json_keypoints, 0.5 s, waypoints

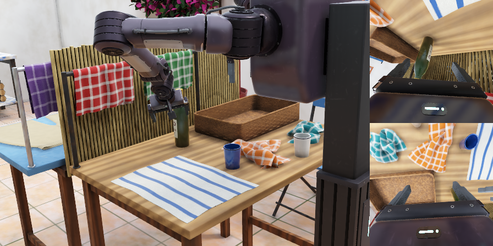R 426 -202 272, 0 0 -100, 0 100 0, 110. L 547 59 163, 48 -52 -71, 61 78 -15, 110. Camera -588 998 583, 72 -63 -29, -67 -74 -5
{"right": {"points": [425.6, -201.8, 392.4, 425.5, -266.8, 272.3, 425.6, -136.8, 272.4]}, "left": {"points": [489.7, 121.4, 248.6, 587.0, 109.8, 153.5, 507.5, 8.9, 173.4]}}

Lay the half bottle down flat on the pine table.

{"right": {"points": [425.2, -201.7, 392.2, 425.2, -266.8, 272.2, 425.3, -136.8, 272.2]}, "left": {"points": [516.0, 121.4, 148.1, 628.4, 56.1, 106.6, 515.6, -8.5, 106.5]}}
